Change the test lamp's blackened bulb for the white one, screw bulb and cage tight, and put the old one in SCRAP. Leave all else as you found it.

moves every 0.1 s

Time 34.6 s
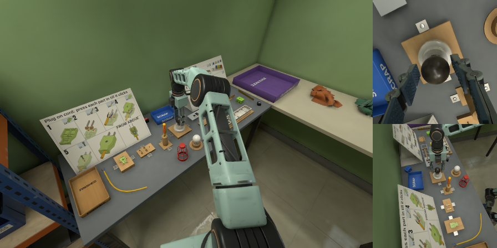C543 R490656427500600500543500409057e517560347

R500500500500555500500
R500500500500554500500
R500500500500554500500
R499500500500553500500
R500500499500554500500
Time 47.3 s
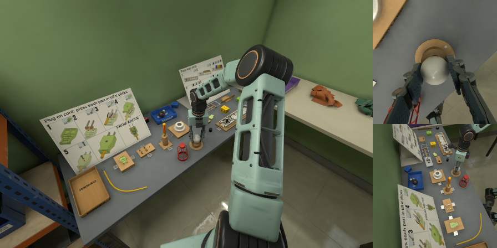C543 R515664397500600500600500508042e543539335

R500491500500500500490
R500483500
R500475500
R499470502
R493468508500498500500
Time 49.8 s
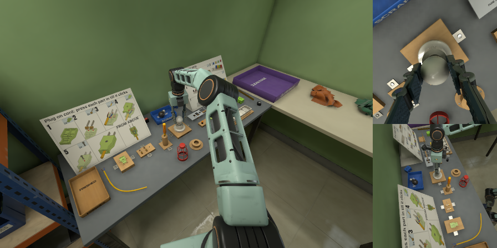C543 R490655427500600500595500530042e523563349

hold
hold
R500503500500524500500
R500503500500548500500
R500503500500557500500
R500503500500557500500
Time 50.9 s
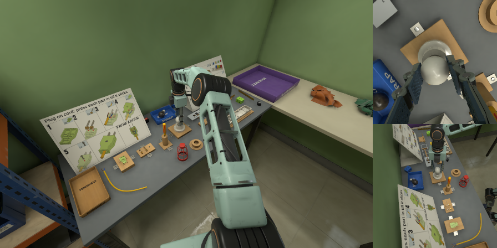C543 R490655427500600501524501403042e517559347

R499503500499558499500
R499503500500559500500
R499503500500558500500
R500503501499557500500
R500503501500558500500
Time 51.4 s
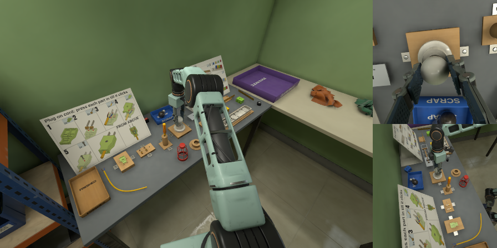C543 R490655427500600501435500424042e511559346

R500503501500559500500
R500503501500558500500
R500503501500558500500
R500503501500558500500
R500503501500559500500
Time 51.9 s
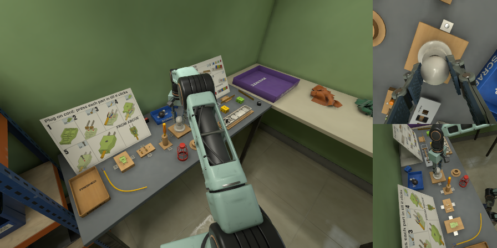C543 R490656427500600501406500533042e506558345

R500503501500558500500
R500503501500558500500
R501503500500557500500
R501503500500558500500
R501503500500558499500
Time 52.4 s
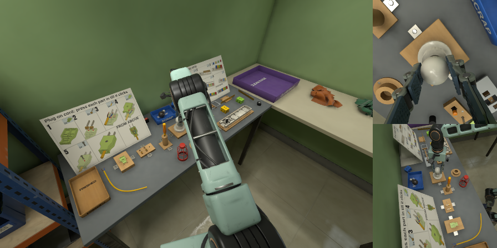C543 R490656427499600501484499599042e501559344

R501502500500558499500
R501502500500559500500
R501502500500558500500
R501502500499558499500
R501502500499557500500
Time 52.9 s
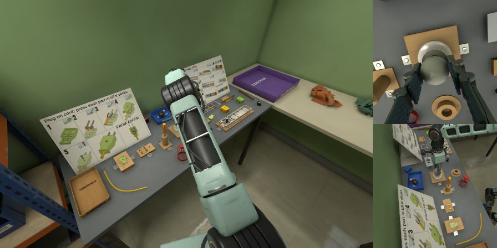C543 R490656427500600500579500561042e496561343

R501502499500554500500
R500502499500535500500
hold
hold
hold
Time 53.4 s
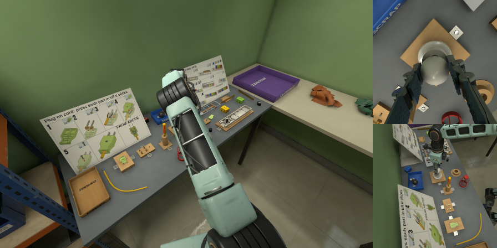C543 R490656427500600501599500514042e494562342

R500502499499501500515
hold
R500501500500500500500
hold
R500500500500487500500
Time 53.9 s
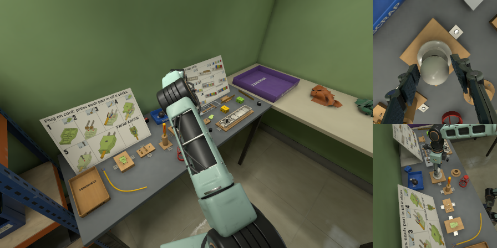C543 R490656427500600500599500515057e494562342

R500500500500466500500
R500500500500451500500
R500499500500446500500
R500500500500446500500
R500500500500445501500
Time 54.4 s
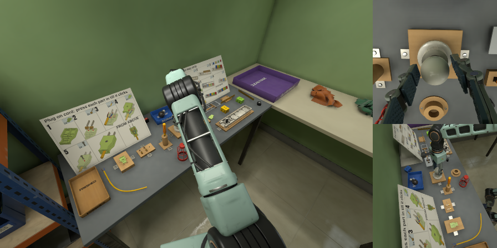C543 R490656427500600500548499588057e497561343

R500500500500446501500
R501499500500445500500
R500500500500446500500
R500500500500445500500
R500500500500445500500
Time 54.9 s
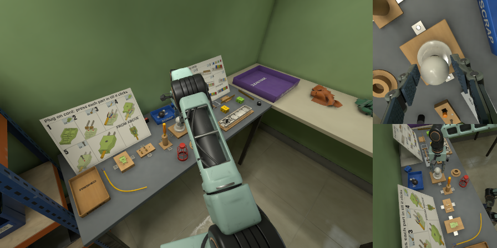C543 R490656427500600501449499586057e502559344

R500500500499445500500
R500500500499445500500
R500500500500446500500
R500499500500446501500
R500500500500445501500
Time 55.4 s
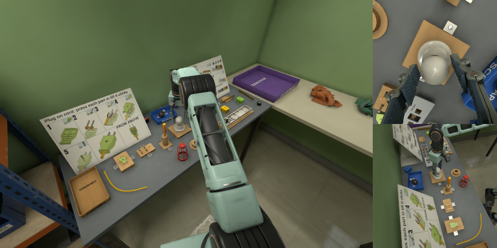C543 R490656427500600500400500501057e507559345

R500501500500446500500
R500500500500446500500
R500499500500446500500
R500500500500446500500
R500500500500446500500
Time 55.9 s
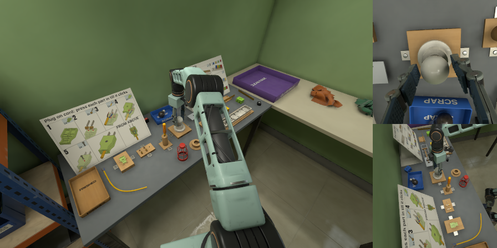C543 R490656427500600501448501415057e512559346

R500500500499445500500
R500500500499446500500
R500500500500446501500
R500499500500457501500
R500499500500480500500
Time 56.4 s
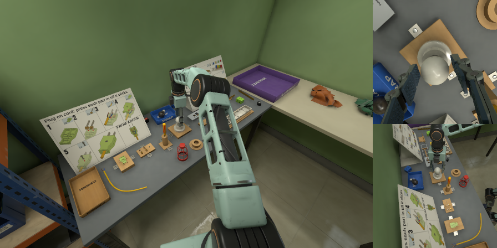C543 R490656427500600500533500406057e516560347

R499500500500495500500
hold
R500500500500501500460
R500500500500501500460
R500500500500500500460
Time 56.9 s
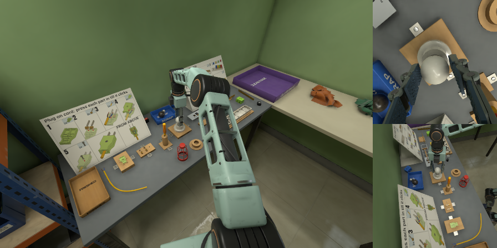C543 R490656427500600500534500406050e517560347

R500500500500500500460
R500500500500500500490
R500500500500500500490
R500500500500512500490
R500500500500534500500
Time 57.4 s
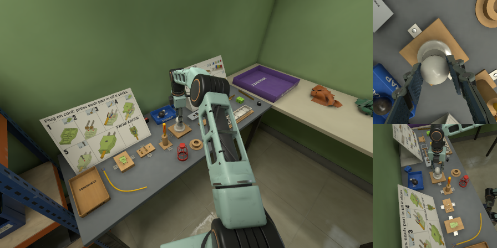C543 R490656427500600500520500402042e516560347

R500501500500549500500
R500501500500554499500
R500501500500556499500
R500501500500555499500
R500501500500554500500
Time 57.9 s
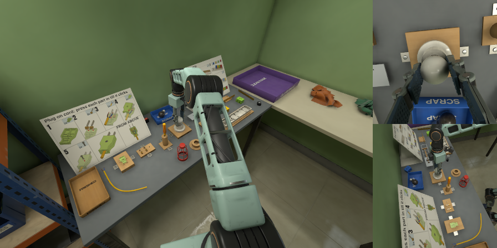C543 R490656427500600500435500424042e512559346

R500501500500554499500
R500501500500555499500
R500501500500555499500
R500501500500554499500
R500501500500555499500
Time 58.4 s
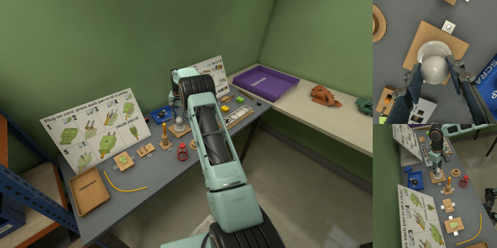C543 R490656427499600500403499526042e507559345

R500501500500555499500
R500501500500555499500
R500501500500554499500
R500500500499555499500
R500500500499555499500
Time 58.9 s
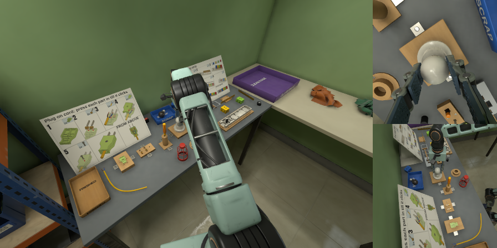C543 R490656427499600501463499593042e502559344

R500500500499554499500
R500500500499554499500
R500500500499554499500
R500500500499555499500
R500500500499555500500
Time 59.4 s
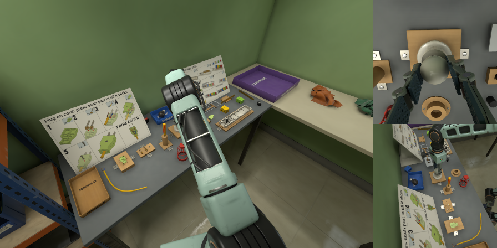C543 R490656427500600501567499574042e497561343

R500500500499555500500
R500500500500555500500
R500500500500543500500
R500500500500522500500
hold
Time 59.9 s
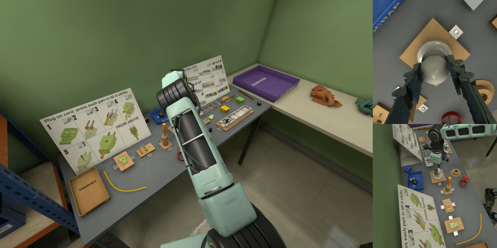C543 R490657427500600500599500513042e494563342

hold
R500500500500500500515
hold
hold
hold
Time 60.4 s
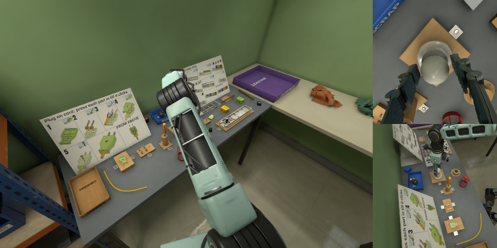C543 R490657427500600500599500513057e494563342

R500500500500496500500
R500500500500477501500
R501500500500456501500
R501500500500447500500
R500500500500446500500
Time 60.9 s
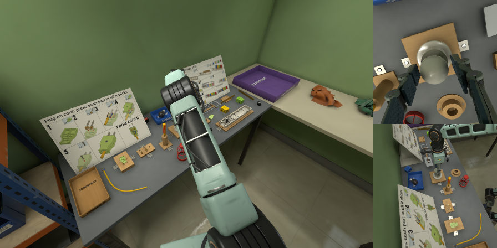C543 R490657427500600500572500569057e496561343

R499500500500445500500
R500500500500445500500
R500500500500446500500
R500500500500445500500
R500500500500445500500
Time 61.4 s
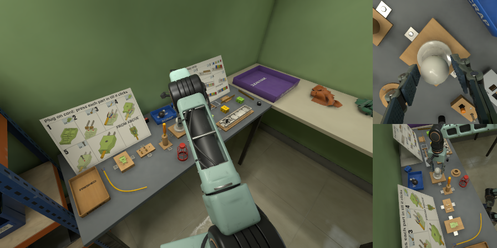C543 R490657427500600501477499597057e501560343

R500500500499446501500
R501500500499446500500
R501501500500446500500
R499500500500445501500
R499500500500445501500
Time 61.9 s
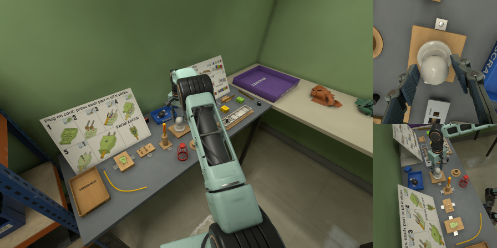C543 R490657427500600500405500531057e506559345

R500500500500446500500
R500500500500446500500
R501500500500446500500
R500500500500445500500
R500500500500445500500
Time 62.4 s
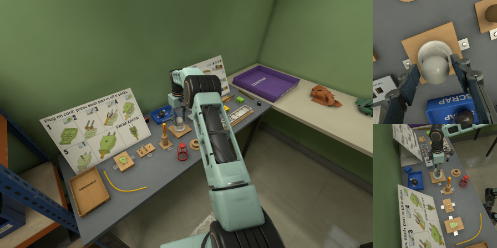C543 R490656427500600501424500435057e511559346

R500500500500445500500
R500500500499446500500
R500500499499445500500
R500501500500446501500
R500500501500449501500
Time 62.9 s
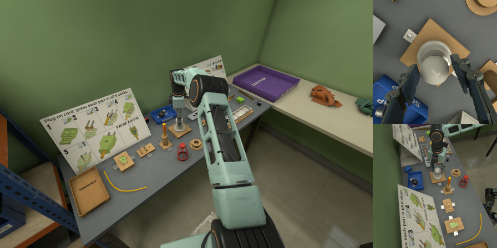C543 R490657427500600500515500401057e515560347

R500500500500468500500
hold
hold
R500499500500500500460
R500500500500500500460
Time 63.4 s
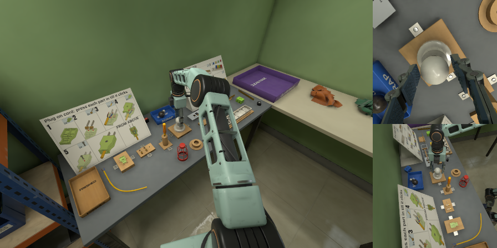C543 R490657427500600500534500406055e517561347

R500500501500500500460
R500500500500500500460
R500500500500500500460
R500500500500500500490
R500500500500504500490
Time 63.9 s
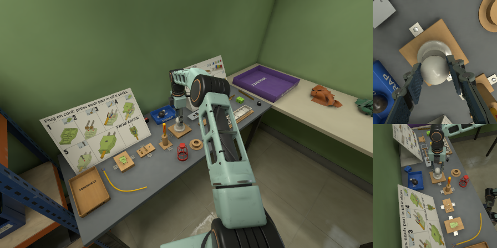C543 R490657427500600500533500406042e517561347

R500500500500523500490
R500500500500543500500
R500500500500552500500
R500500500500555500500
R500500500500555499500
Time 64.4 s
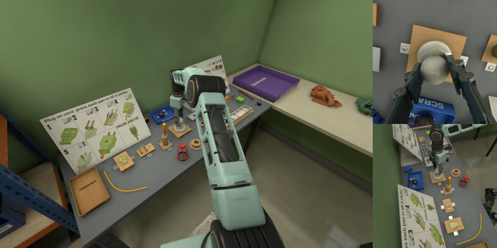C543 R490657427500600500452500412042e513560346

R500500500500555499500
R500500500500555499500
R500500500500556499500
R500500500500556499500
R500500500500554499500
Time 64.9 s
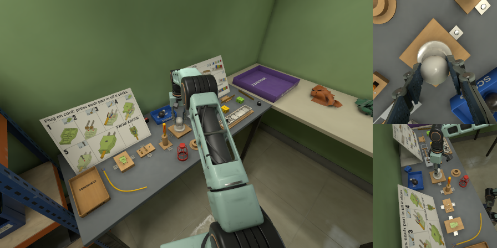C543 R490657427499600500400499495042e508559345

R500500500500554499500
R500500500500555499500
R500500500500555499500
R500500500499555499500
R500500500499554499500
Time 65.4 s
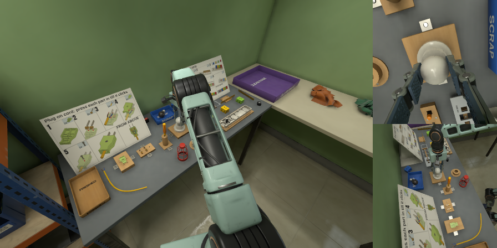C543 R490657427499600501445499583042e504559344

R500500500499554499500
R500500500499554499500
R500500500499554499500
R500500500499554499500
R500500500499555499500
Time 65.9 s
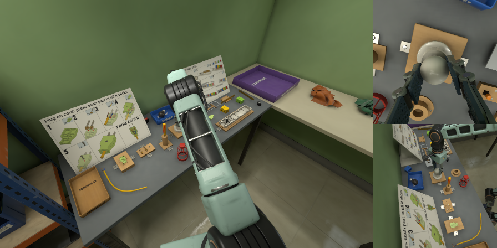C543 R490657427500600501542499591042e499560343

R500500500499555500500
R500500500499555500500
R500500500500555500500
R501500500500554500490
R501500499500535500490
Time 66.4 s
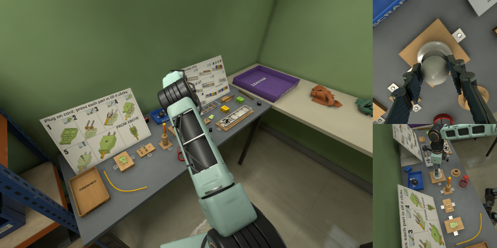C543 R490657427500600500598500519043e495563342

R500500499500514500490
R500500500
hold
hold
hold
R500500500500502500518
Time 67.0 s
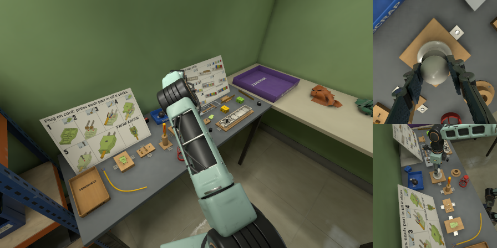C543 R490657427500600500599500515042e494563342

hold
hold
hold
R500495500500497500500
R500485500500490500500
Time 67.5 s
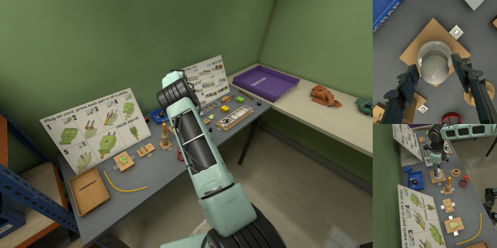C543 R490657427500600500599500515060e494562342

R500474500500478500509
R500467499500463500500
R501469494500452500500
R502475487499449500500
R503483477499448500500
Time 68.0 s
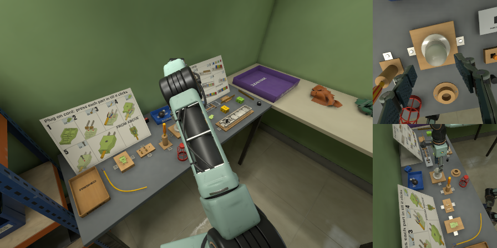C543 R490642424500600500566500575069e497552338

R504493467500447500500
R504499460500448500500
R504500458499447500500
R505500458499447500500
R505501458499447500500
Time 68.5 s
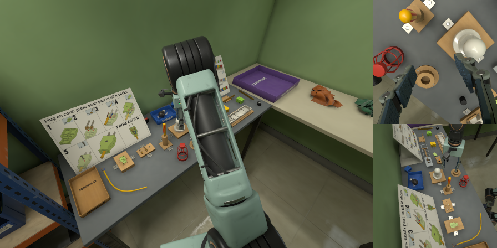C543 R493640404500600501473499596069e502530325

R505501459499449500500
R505501459499449500500
R505501461499451500500
R504501463499454500500
R503501470499463500500
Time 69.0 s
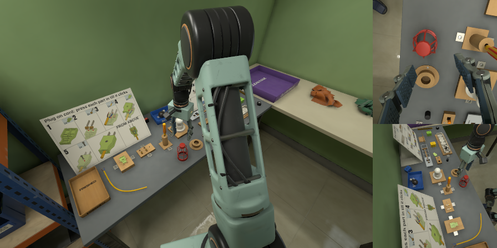C543 R495641382500600501407499536069e511518313

R502500480499474500500
R502500489499485499500
R501500495499494499500
hold
hold
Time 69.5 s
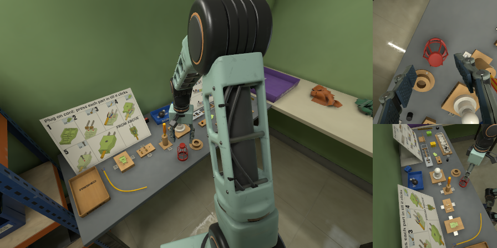C543 R496641376500600500401500511069e513515310

hold
R500511501500500501487
R500521501500500501477
R500524500
R499518500
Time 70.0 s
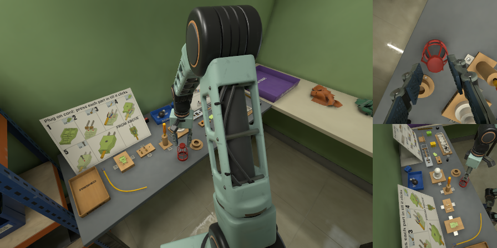C543 R496649376500600500401500511046e513518314

R500510499
R500504499
hold
hold
R500500500500500500460
R500500500500500500460
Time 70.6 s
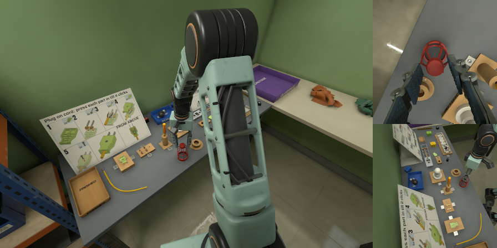C543 R495651376500600500401500511043e512519316

R500500500500500500460
R500500500500500500462
hold
hold
R500494500500497500500
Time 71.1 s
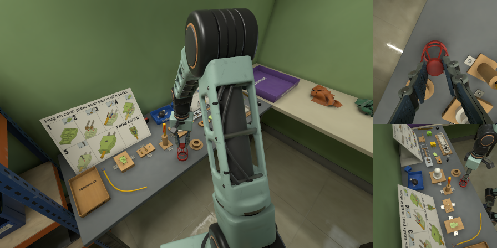C543 R495651376500600500401500511028e512519316

R500485501500491500500
R500474501500479500500
R500466500500463500500
R500461501500451500500
R500459503500445500500
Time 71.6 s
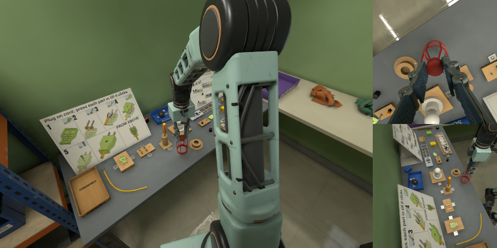C543 R495634377500600501413500450028e518514309

R499463507499443500500
R498469513499444500500
R498477521500443500500
R497485527500444500500
R496491533500443500500
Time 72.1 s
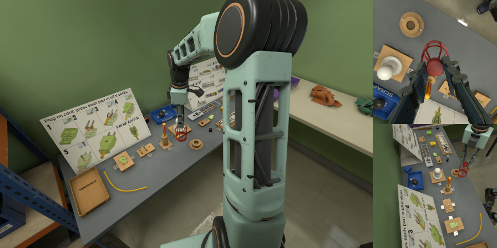C543 R494620387501600500501500400028e524515311

R496497539500443501500
R496500541500444501500
R495501543501444501500
R494501543501444501500
R495501543501444501500
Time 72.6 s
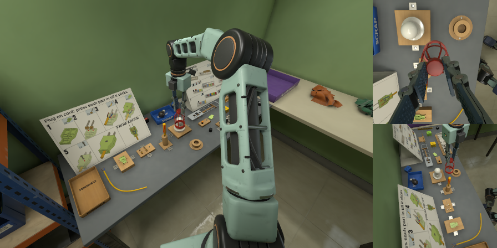C543 R492620409500600499587499451028e527530330

R496501542501444501500
R495501540501448501500
R496501532502458500500
R497500523502470500500
R498499514501482500500e497524512
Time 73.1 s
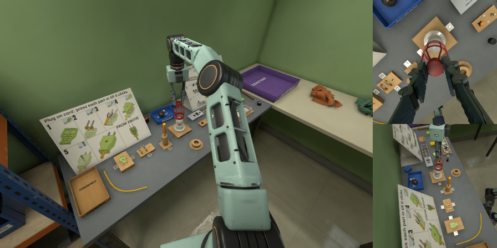C543 R490620426500600500596500526028e522551344

R499499507501492500500
hold
hold
R500500499500500500500
R501504500
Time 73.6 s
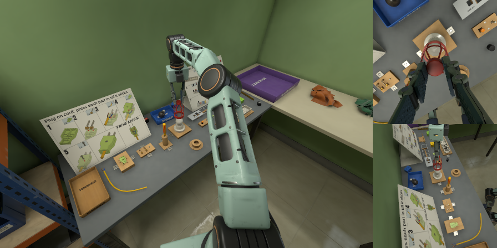C543 R490620427500600500595500530028e523554345

R500512499
R500521499
R500529500
R500530500
R500524500
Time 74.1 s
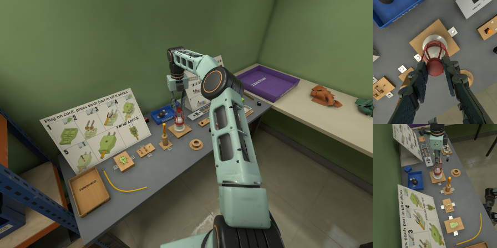C543 R490632427500600500595500530028e525557346

R500515500
R500507500
hold
hold
R499502500
R499505500
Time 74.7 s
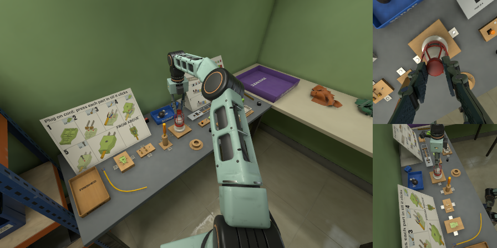C543 R490636427500600500595500530028e525558347

R499508500
R500510500
R500513500
R501517501
hold
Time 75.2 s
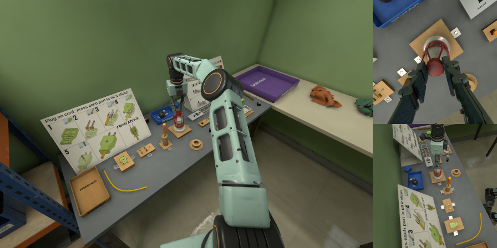C543 R490639427500600501595499530028e525559348

R502512502
hold
hold
R500502500500524500500
R500502500499548500500
